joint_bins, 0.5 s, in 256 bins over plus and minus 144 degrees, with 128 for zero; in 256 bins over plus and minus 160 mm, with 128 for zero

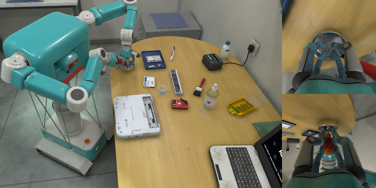R joints 81 11 -67 109 51 -58 -10, 317 206 844, 11 75 -65, -61 57 55, 17, tips 0 -16 122, 14 0 122, 0 14 122, -16 0 122. L joints 75 84 -74 138 -92 78 17, 332 292 775, 0 0 -100, 58 -82 0, 20, tips 0 17 123, 17 0 123, 0 -17 123, -16 0 123. Torso joints 288. Base. Camera 921 -764 1674, -30 65 -69, 90 44 3

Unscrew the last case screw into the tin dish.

129 130 130 131 129 126 129 4 128 128 128 128 128 128 128 128 128 128 128 128 129 129 129 129 130 129 128 45 128 128 128 128 128 128 128 128 128 128 128 128 121 128 128 128
